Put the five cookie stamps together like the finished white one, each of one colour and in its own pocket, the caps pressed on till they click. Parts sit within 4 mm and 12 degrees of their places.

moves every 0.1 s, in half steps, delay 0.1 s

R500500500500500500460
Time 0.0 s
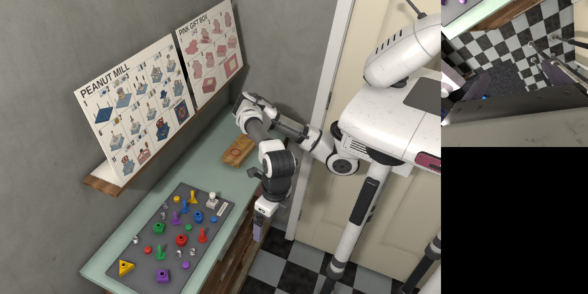C540 R539691396500600500562500579110e527650484

R488496508500502500460
R468490521501504502460
R446496535501508502500
R428510545503512501500
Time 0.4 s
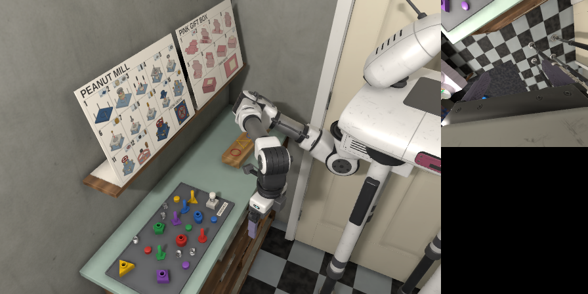C540 R535690399500600500563500577106e528651486

R420524551503512501460
R418530552503512503460
R418536552502514504460
R417540550502514504460
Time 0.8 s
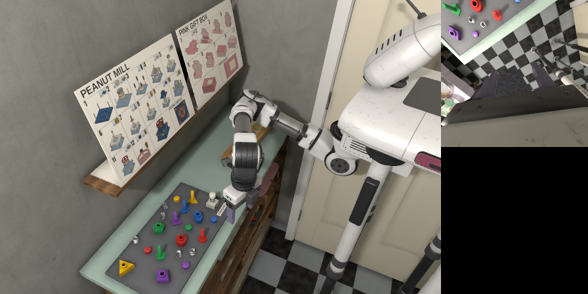C540 R518695410499600502570499571070e529655495

R420542551503512503460
R422544551503512503470
R421544549503514503500
R422546551503514503500
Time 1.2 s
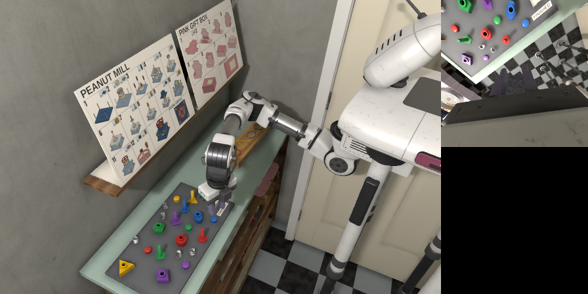C540 R500705420498600504577499564030e531660502

R424548550502512504500
R423548548502512504500
R423550548503512501500
R425550547503512501500
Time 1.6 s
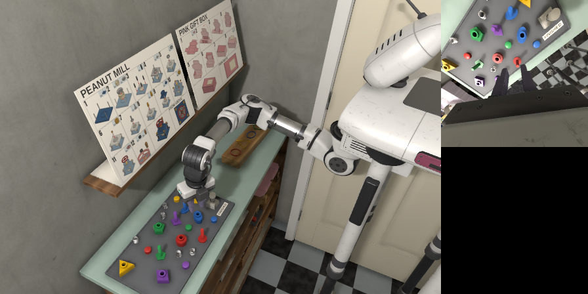C540 R483715431497600506583500556026e531666505

R430550545503512503500
R436546542503512503500
R447540533502510504500
R459532525501508502500
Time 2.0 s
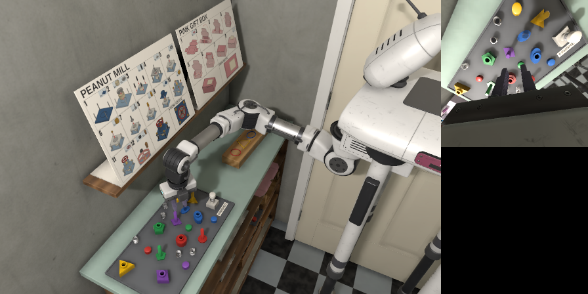C540 R468726441497600508588499548026e530671505

R475520513
R491508504
R498500501501500502500
hold
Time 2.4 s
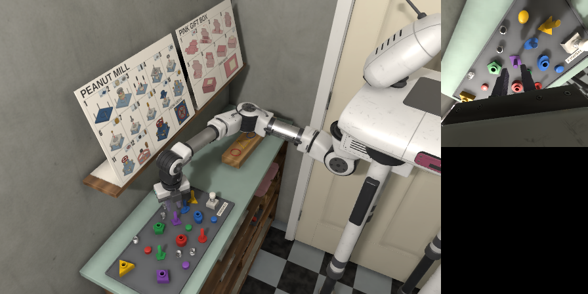C540 R464729443496600508589499546026e529673504

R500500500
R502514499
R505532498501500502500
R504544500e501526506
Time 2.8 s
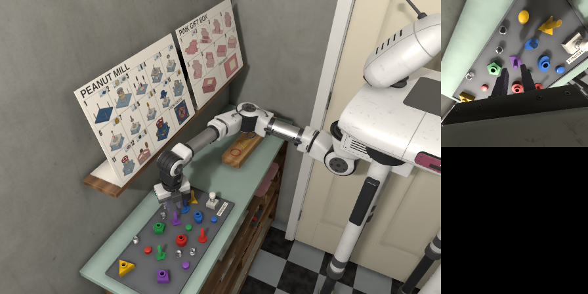C540 R464731443496600509589500546026e529673504

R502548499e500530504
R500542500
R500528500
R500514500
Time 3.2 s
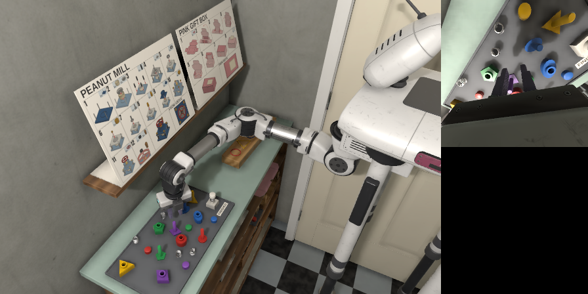C540 R464740443495599509589500546026e529679505

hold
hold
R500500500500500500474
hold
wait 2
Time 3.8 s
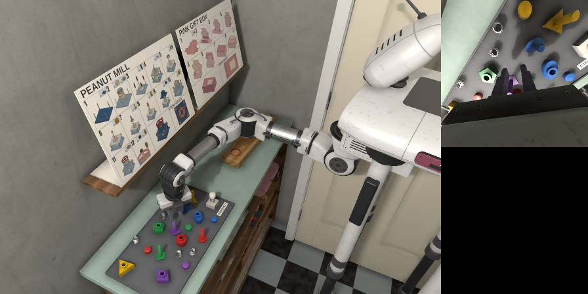C540 R464742443495599509589500546021e528680505

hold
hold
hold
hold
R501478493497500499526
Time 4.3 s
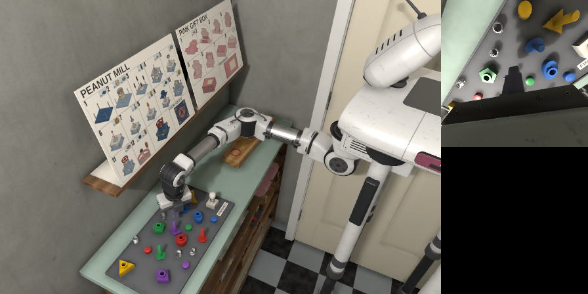C540 R464742443495599509589500546000e528680505

R500458485494500496500
R501450469491498495500
R503456457490498493500
R502474455491500495500
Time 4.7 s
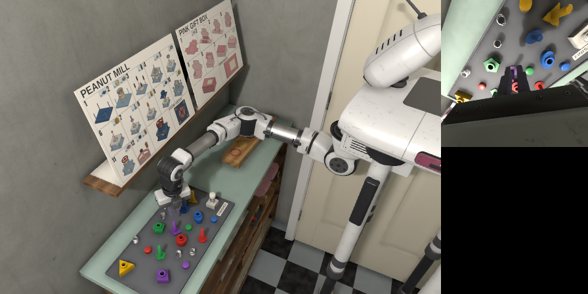C540 R465733438498600504588500547019e528677503

R500494461492500497500
R501504478
hold
hold
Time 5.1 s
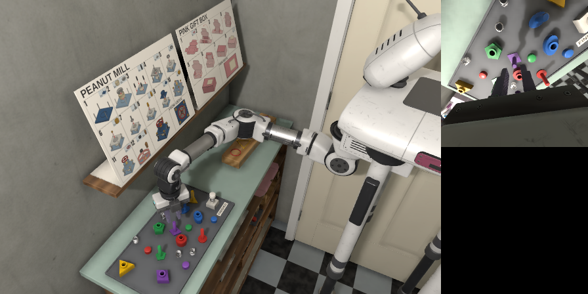C540 R465731432500600500588500547026e526677499

hold
R500518500
R500534500
R500542500
R500538500
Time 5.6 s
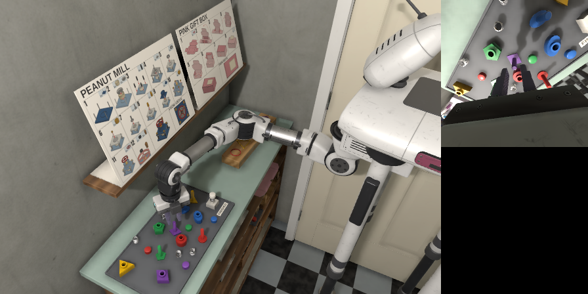C540 R465735432500600500588500547026e526679499

R500528500
R500518500
R500510500
hold
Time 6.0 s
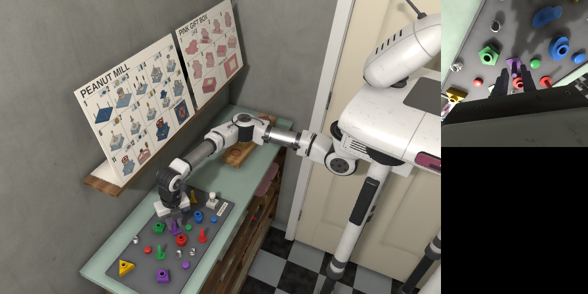C540 R465741432500600500588500547026e526682499

hold
R500500500500500500474
hold
hold
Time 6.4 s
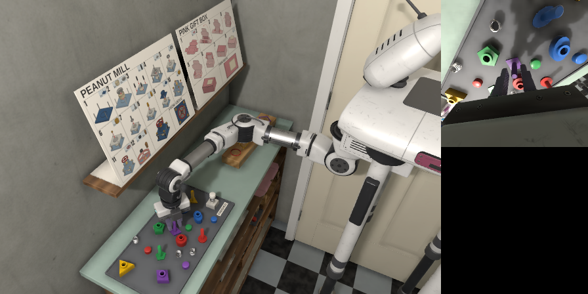C540 R465742432500600500588500547024e526682499

hold
hold
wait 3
R500472500
R504446505
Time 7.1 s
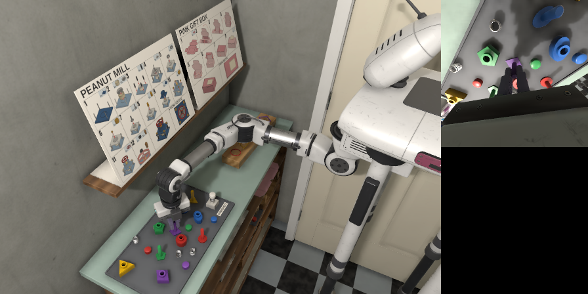C540 R465742432500600500588500547011e526682499

R526434528500502500500
R546438554500506500500
R556448576499508498500
R559460583499506498500e555486583
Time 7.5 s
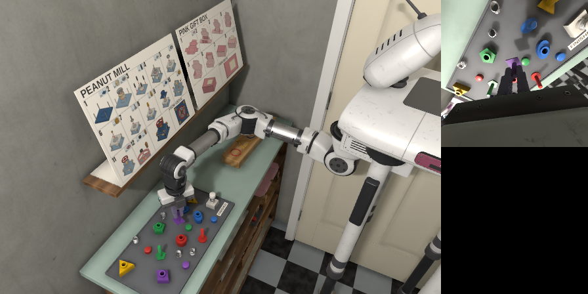C540 R470729437499600500589501545011e530676506

R560470589499506498500e561492582
R559474592502508499500e566494578
R558480595502508499500e574492576
R558484595499506498500e579496572
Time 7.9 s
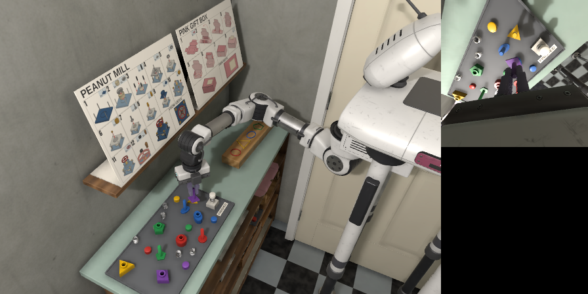C540 R483722456499600500591501541011e543673524

R557486597499506498500e583500568
R557490597501506497500
R556492595502508499500
R556492595500508500500
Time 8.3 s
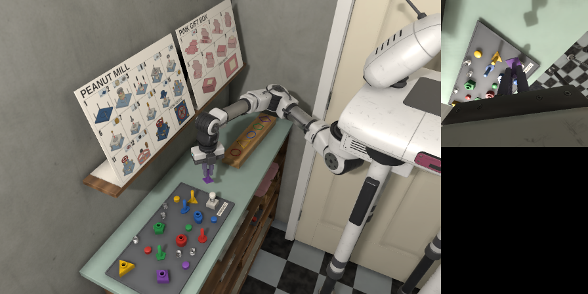C540 R495719477500600500593500536011e561673538

R554494596499506498500
R554496596499506498500
R554498596500506500500e600478527
R555500598502506499500e599476521
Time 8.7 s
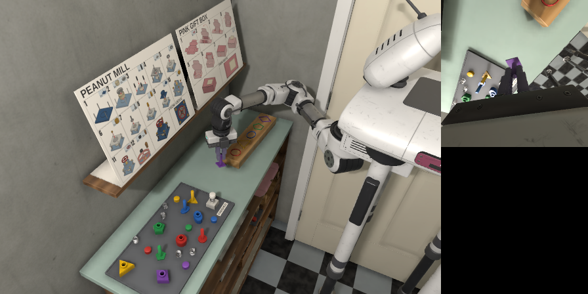C540 R507718498500600499595501531011e581674548

R555500598502508499500e595494516
R552502597500508500500
R552504597500506500500
R554504596500506500500
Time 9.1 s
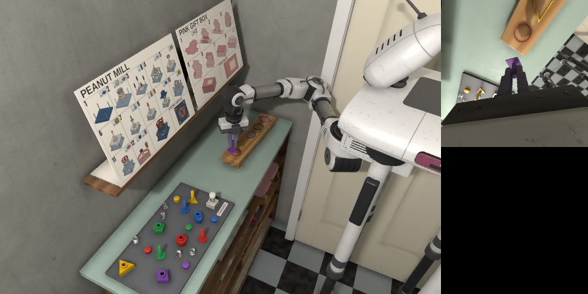C540 R518718519499600500597501526011e602672552

R555504598502506499500
R553506599502506499500
R552508597499506498500
R552508597499508498500
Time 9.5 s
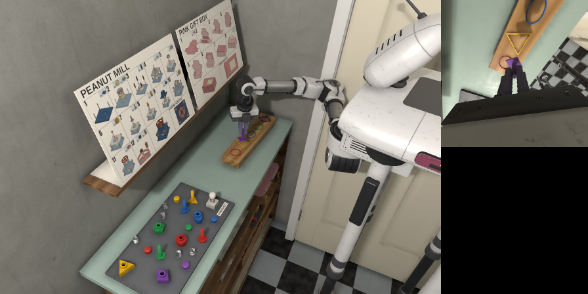C540 R530719540499600500598501522011e619674552

R552510597502508499500
R552512597502506499500
R552514597500506500500
R552514595500506500500
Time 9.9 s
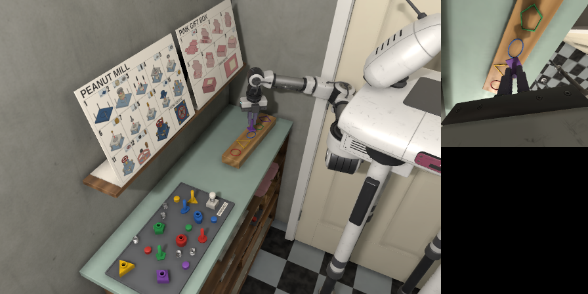C540 R541721561500600499599500517011e630676550

R552516595502508499500
R552518595502508499500
R501502502500500500500
hold
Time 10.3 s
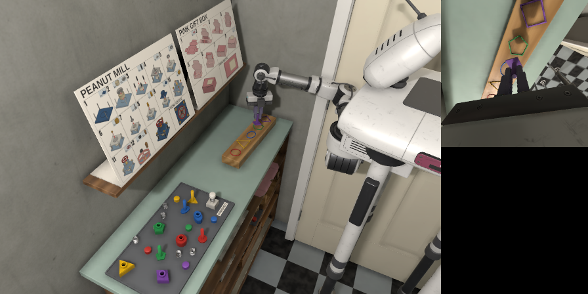C540 R548723573500600500599500514011e634677549

R501500502
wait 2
R502500504
R508500507 B500501502
R518500516500502500500 B500503505
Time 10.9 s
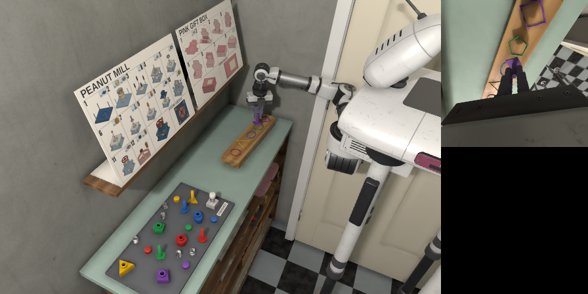C540 R548723574500600499599500514011e634678549

R528500523500504500500 B500506509
R534500528500504500500 B499508512
R541500534500506500500 B499510515
R548500543500508500500 B499512518
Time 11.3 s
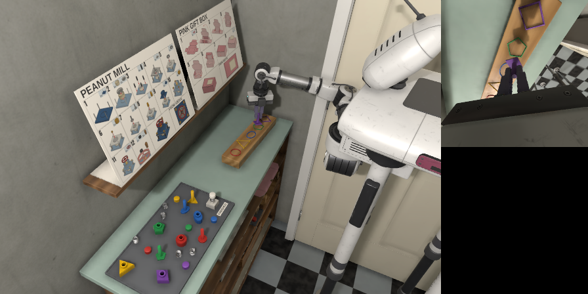C540 R549723574500600499599500515011e633678546

R555500549500508500500 B499514520
R559500552502508499500 B499514521
R565500553502508499500 B499514522
R566500555500508500500 B499515522
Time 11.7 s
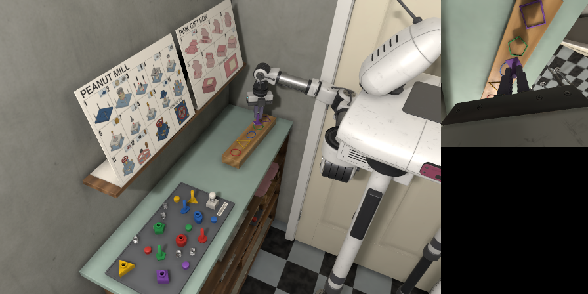C540 R548723574500600499599501514011e630678538

R563500555500508500500 B499515522
R561500552499508498500 B499514521
R557500550499508498500 B499513520
R553500547500508500500 B500512518
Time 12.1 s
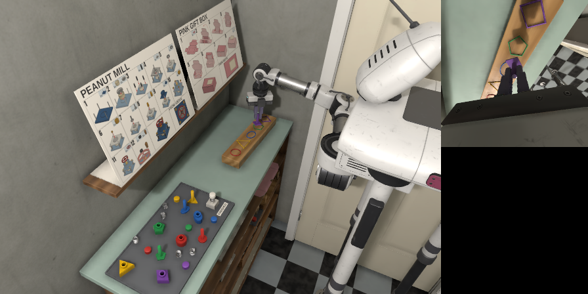C540 R548723574500600499599500515011e625678529

R546498540502508499500 B500511516
R539500531502506500500 B499509514
R531500526500504500500 B499507511
R521500518 B500505507
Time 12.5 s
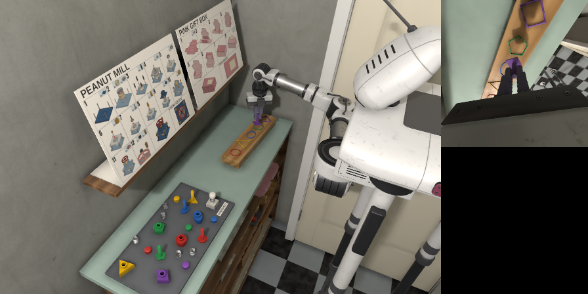C540 R548723573500600499599500515011e621677522

R508500510 B500503504
hold
hold
R502500500
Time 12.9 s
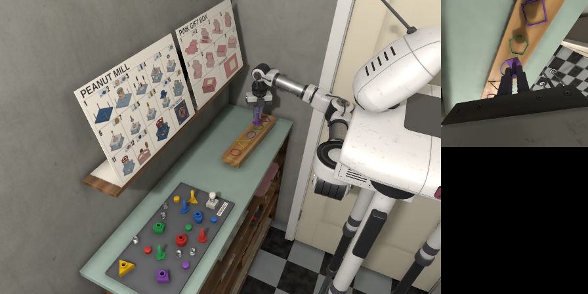C540 R547723573500600499599500515011e619677520

hold
hold
hold
R510490518500502500500
R521482539
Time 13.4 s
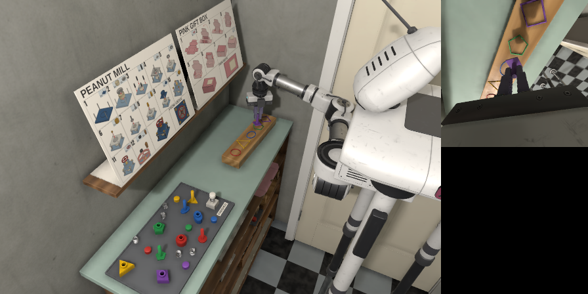C540 R548723573500600499599500515011e619677520

R533492560500504500500
R541510575502506502500
R541526577502506502500
R535534568502504500500
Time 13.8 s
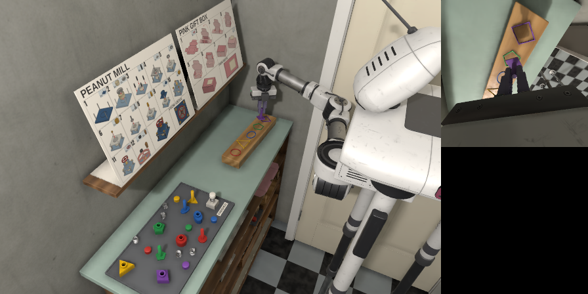C540 R554722585499600499599501512011e616676521

R525536552502504500500
R518532535
R510520516
R503506505
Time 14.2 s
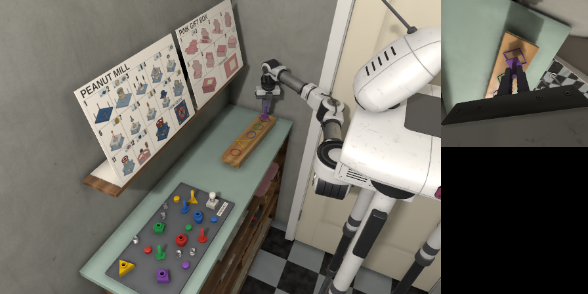C540 R560729597499600500600501509011e611679522

hold
hold
R500506500
R500512500
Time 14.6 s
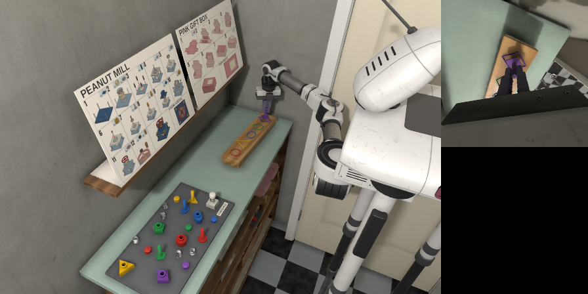C540 R560730597499600500600501509011e611679522

R500514500
R500512500
R500508500
R500506500
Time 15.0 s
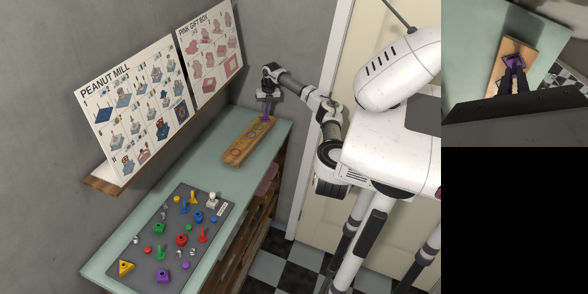C540 R560732597499600500600501509011e611681522

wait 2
R500500500
hold
E498499
E483495
E458489
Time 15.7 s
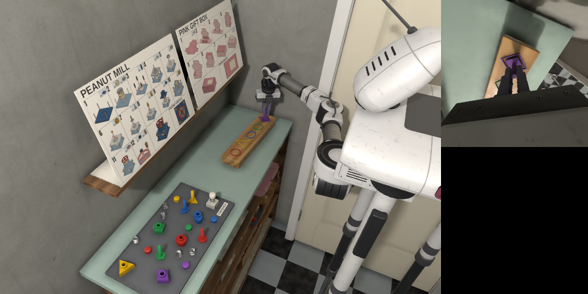C540 R560733597499600500600501509011e611681522

E438484
E437484
E457489
hold
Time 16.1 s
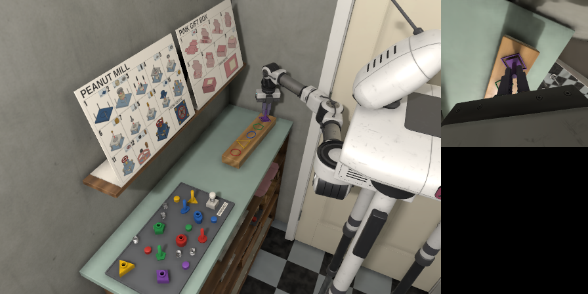C540 R560733597499600500600501509011e611681522

hold
hold
hold
hold
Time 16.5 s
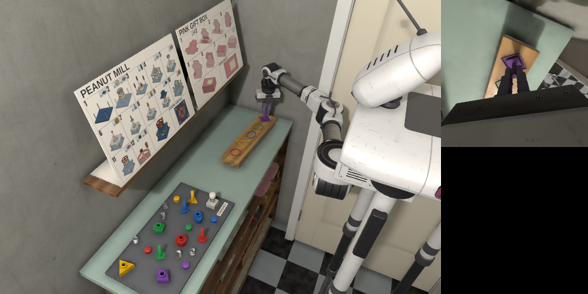C540 R560733597499600500600501509011e611681522

hold
R500500500500500500512
hold
hold
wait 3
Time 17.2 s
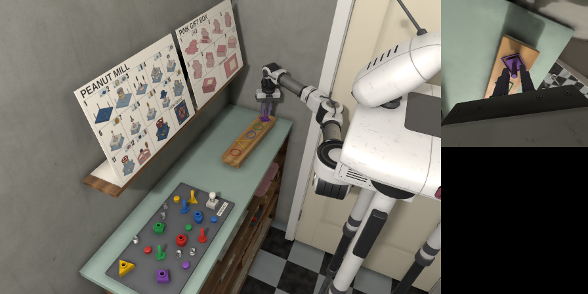C540 R560733597499600500600501509023e611681522

R500494500
R500470500
R495448491500500500503
R479448461
R461462432
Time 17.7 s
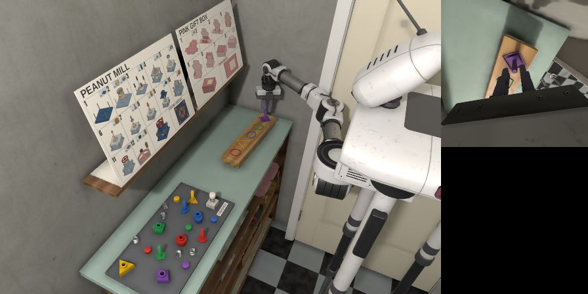C540 R560727597499600500600501509023e611678522

R452478415
R447486406
R445492402
R445494402
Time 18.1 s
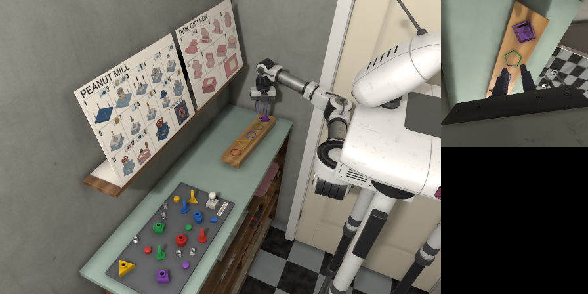C540 R550721580499600500600501509026e618676520

R445498402e506508499
R445498402
R445500402
R445500402
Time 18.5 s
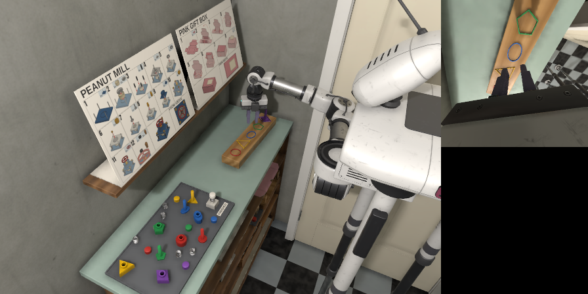C540 R539720559499600501600501509026e620676520

R445500402
R445502402
R445502402
R446502404
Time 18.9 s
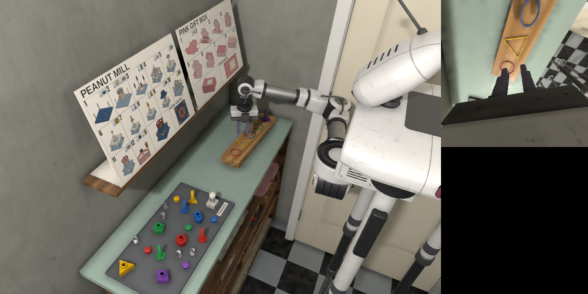C540 R527720538500600500600500509026e615675521

R446502404
R446504404
R445504402
R446504404
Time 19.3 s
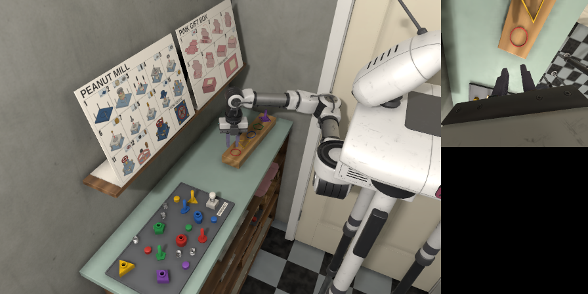C540 R515721517500600500600500509026e605674523

R446504404
R446506404
R445506402
R446506404
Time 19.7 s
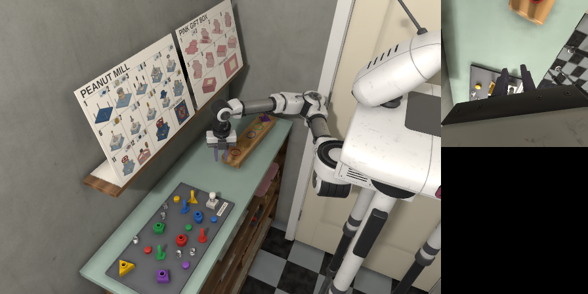C540 R504722496500600500600500509026e590672524

R446506404
R446506404
R446506404500498500500
R446508404
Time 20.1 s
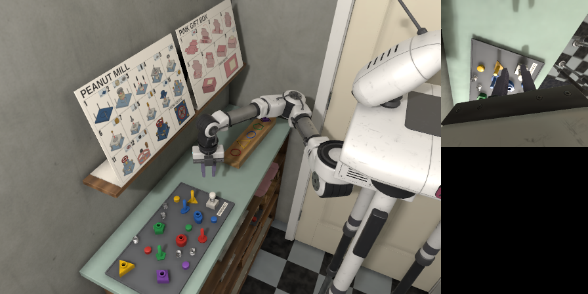C540 R492723475500600500600500509026e570670521

R446508404e404504461
R446508404
R446508404
R446508404
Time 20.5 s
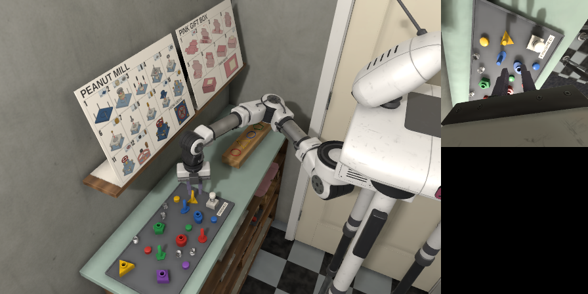C540 R481725454501600500599499510026e549670513

R448510403
R448510403
R446512404
R447514406
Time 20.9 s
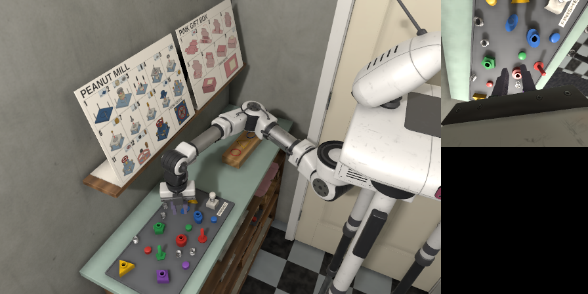C540 R469727433501600500599499510026e530670499

R451514410
R456514419
R463514436
R473512455
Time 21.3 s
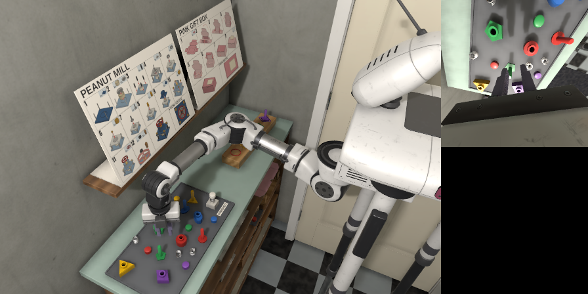C540 R458730413501600500599499510026e516672483

R488506477
hold
hold
hold
